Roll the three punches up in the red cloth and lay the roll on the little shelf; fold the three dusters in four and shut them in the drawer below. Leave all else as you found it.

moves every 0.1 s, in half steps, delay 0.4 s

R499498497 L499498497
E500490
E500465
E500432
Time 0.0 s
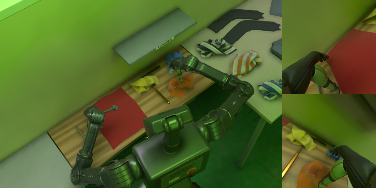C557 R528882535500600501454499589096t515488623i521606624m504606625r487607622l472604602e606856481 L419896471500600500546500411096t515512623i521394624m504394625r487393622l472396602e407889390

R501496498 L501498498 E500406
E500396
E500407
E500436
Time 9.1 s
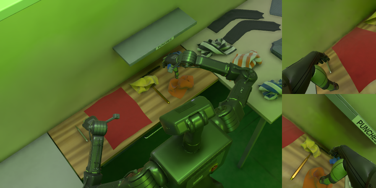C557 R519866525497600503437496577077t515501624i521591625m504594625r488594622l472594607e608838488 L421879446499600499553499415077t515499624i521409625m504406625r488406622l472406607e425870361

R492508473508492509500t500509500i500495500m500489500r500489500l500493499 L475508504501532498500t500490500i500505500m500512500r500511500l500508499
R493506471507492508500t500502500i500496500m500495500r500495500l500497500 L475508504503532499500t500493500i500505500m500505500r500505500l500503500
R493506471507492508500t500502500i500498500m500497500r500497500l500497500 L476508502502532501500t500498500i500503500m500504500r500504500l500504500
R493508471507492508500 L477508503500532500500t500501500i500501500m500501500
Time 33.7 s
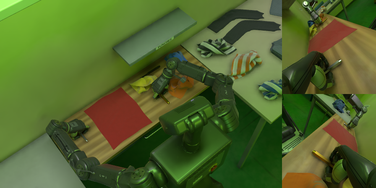C557 R506910516500600500421500438015t517526606i517568608m506543574r490540566l479539560e583854491 L396911455500600500422500437014t518473607i518433607m506456575r490460566l479461559e421855386

hold
R501500498t501505500i501495500 L501500498t500495500i500505501
R501502498 L501502498
L502502497i501505500
Rt500502500i500496501 Li501505500
Ri500496501 Lt500499500i501505500
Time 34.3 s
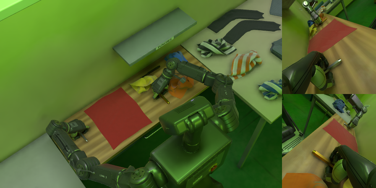C557 R506910516500600500421500438015t517526606i517568607m506543574r490540566l479539560e583855490 L396912455500600500422500437013t518473607i517433607m506456575r490460566l479461559e421855386

Rt500502500i500496501 Lt500498500i500505500
Rt500497500i501495500 Lt500502500i499500500
R503502499i501495500 Lt500498498i500502498m500500499r500500499
Rt500502499i500499499 Lt501495497i501505497m500500497r500500497l501500497
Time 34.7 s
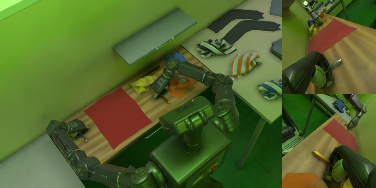C557 R506910516500600500421500438007t518531606i518562607m506543574r490540566l479539560e583855490 L396912455500600500422500437005t518468607i518439608m506456575r490460566l479461559e422855386

Rt500507498i500497498m500500498r500500498l500500498 Lt501493497i501507497
Rt501510497i501495497m500500497r500500497l501500497 Li501506498m500500497r500500497
Rm500500497 Lt500494498i501507498m500500497r500500497l501500497
Ri501493497m500500497r500500497l501501497 Lt500493498m500500497r500500497
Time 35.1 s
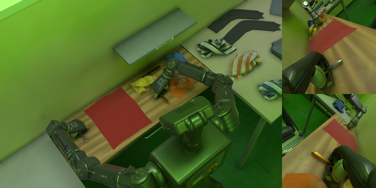C557 R506910516500600500421500438007t518529606i519558608m506543574r490540566l479539560e583855490 L396912455500600500422500437004t517468606i518441607m506456574r490460566l479461559e422855386

Rm500500497r500500497 Lm500500497r500500497
Rm500500497r500500497l500500498 Lm500500497r500500497l500500498
Rm500500497r500500497l500500498 L501502498
Lt501493497m500500497r500499498l500499498
